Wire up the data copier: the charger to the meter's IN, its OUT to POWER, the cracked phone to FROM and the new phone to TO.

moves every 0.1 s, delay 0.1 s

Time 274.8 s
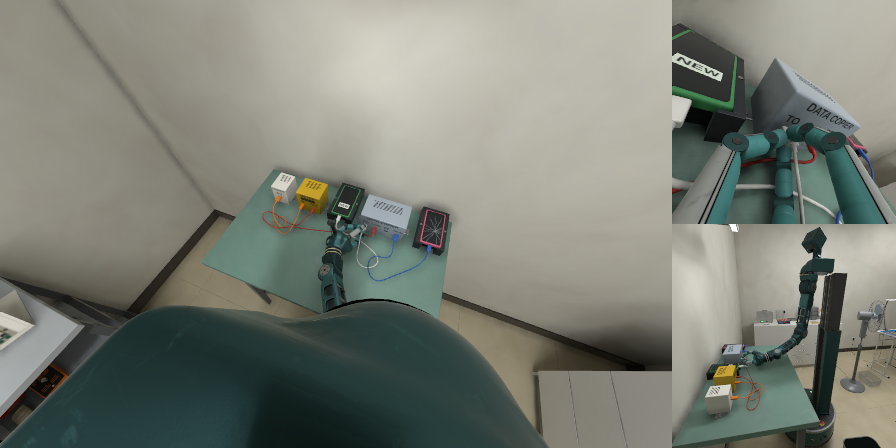C558 R529686364571514569571490430001t500496648i510506651m491505651e510648253 E530557

R500500497
hold
hold
R499500498
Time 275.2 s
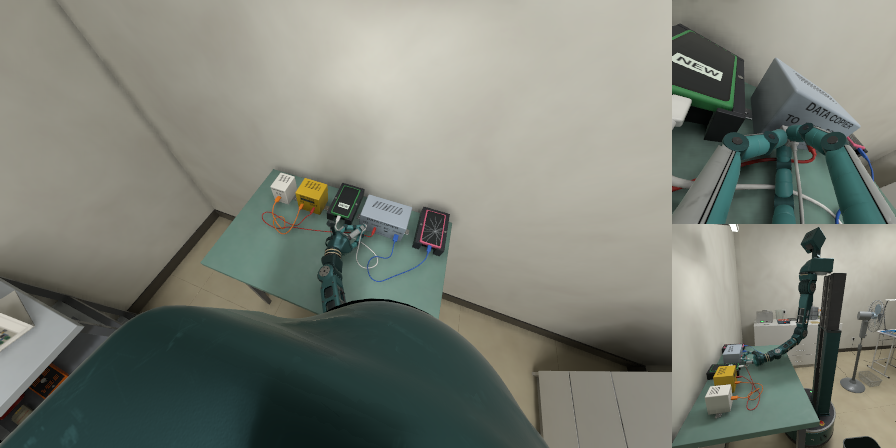C558 R528686363571514569571490430001t500496648i510506652m491505651e510648252 E530557

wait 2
Rt500519487m531482474
Rt500512492i476486482m523487482
Rt500498500i492495494m507496495
Rt500488504i504502501m495503501
Rt500486504i506503501m493504501
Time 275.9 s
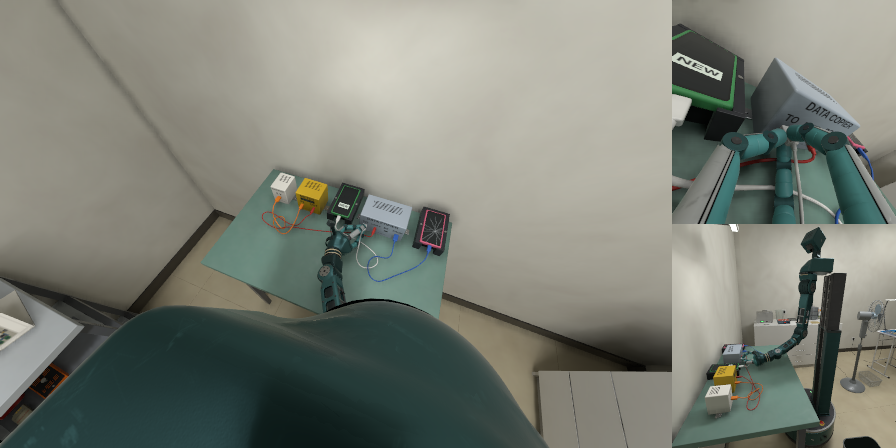C558 R528686363571514569571490430006t500492650i512507652m490506651e510648252 E530557

Rt500488503i506503501m493504501
R500500499t500495501m494504501
Ri501501500m495503501
Rt500501500
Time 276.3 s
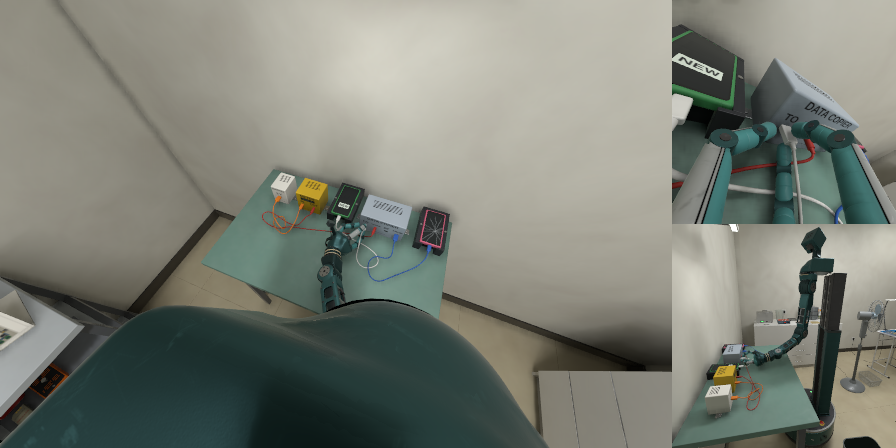C558 R528686363571514569571490430021t500481653i517510653m485509652e510648252 E530557

R498501498
R496501497m496502501
R491500494
R486499491
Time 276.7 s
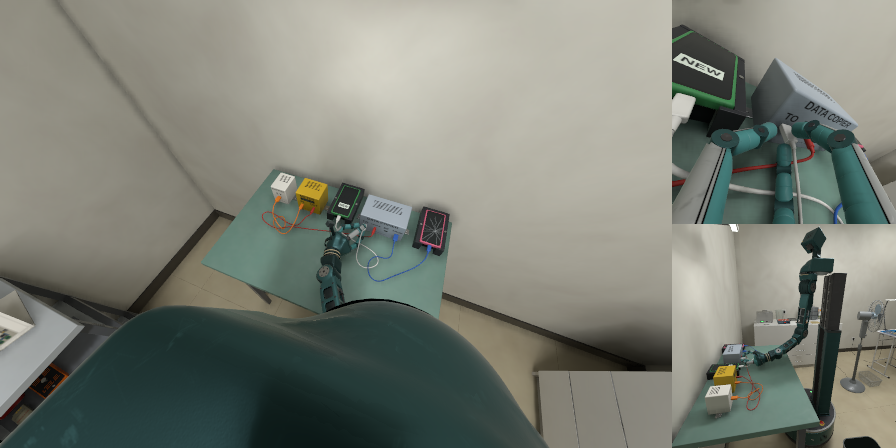C558 R526686362571514569571490430021t500482653i517510653m484509652e510648251 E530557

R482495488
R481490485501501500500t500497500i502501500m495503501
R483482481m498501500
R486476478m500500499
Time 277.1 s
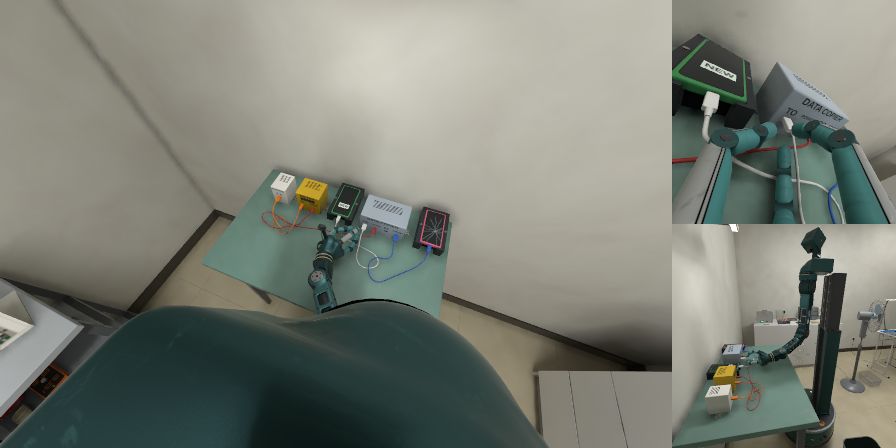C558 R519682355571514569570490429027t500479653i518510653m479512653e511648245 E530557

R489472477
R491473479m502499500
R494479485500500500500
R497487491
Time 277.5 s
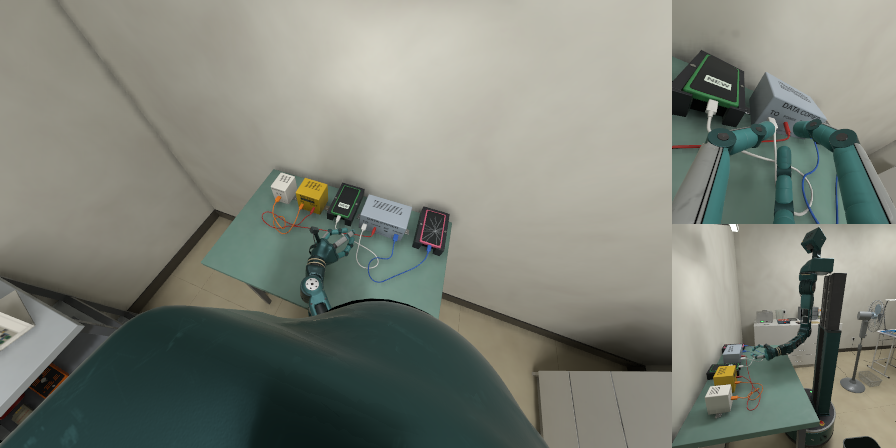C558 R515671347571514569570491430026t500479653i519511653m481511653e514648236 E530557

R499494496
hold
hold
hold
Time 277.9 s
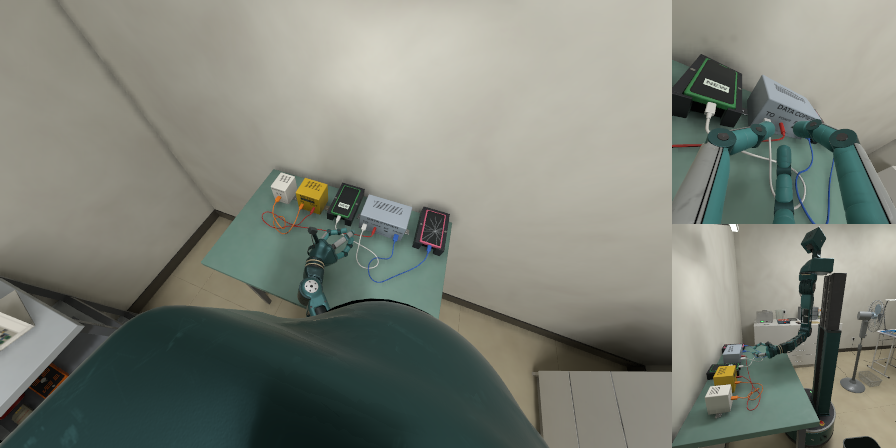C558 R515670346571514569570491430026t500479653i519511653m482511653e515648235 E530557

hold
hold
hold
hold
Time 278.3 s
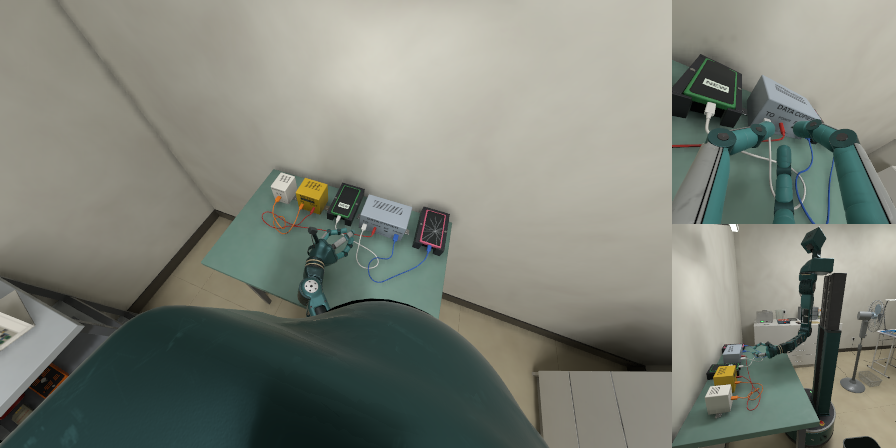C558 R515670346571514569570490429026t500479653i519511653m482511653e515648235 E530557

hold
hold
hold
hold
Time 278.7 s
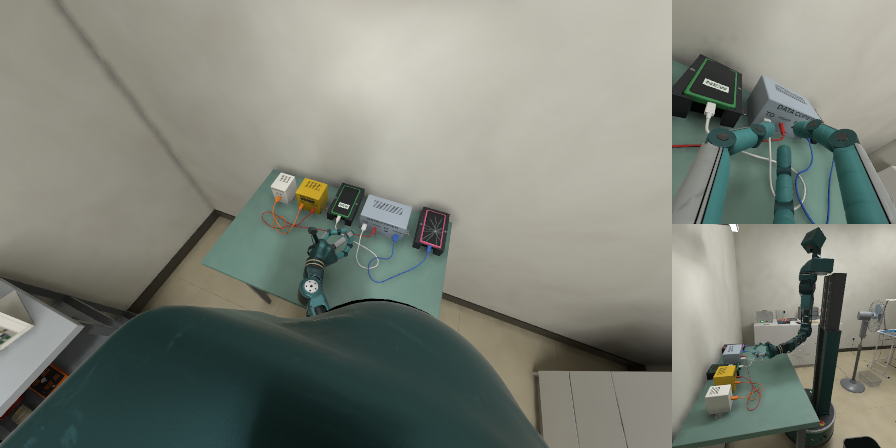C558 R515670346571514569570490429026t500479653i519511653m482511653e515648235 E530557

done
